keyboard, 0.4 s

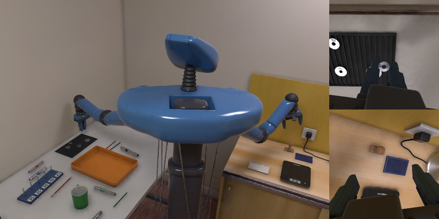R 880 902 1639, 31 93 21, 95 -31 -4, 94. L -560 1027 1735, 0 100 0, 59 0 80, 19. Base. Camera 1101, 1 44 90, 100 -3 0

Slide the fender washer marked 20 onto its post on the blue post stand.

L> a2 r12 s11 x3
